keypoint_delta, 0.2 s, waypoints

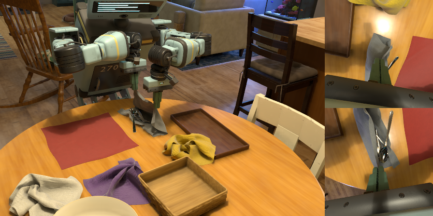R -96 593 1316, 9 98 -16, -86 0 -50, 2. L 6 599 1160, -3 100 -2, -87 -3 -50, 0. Base. Camera 717, 2 47 88, 100 -5 0

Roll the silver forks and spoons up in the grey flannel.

R514497509504500503496500498 L514497510499500498491500493 B500500500
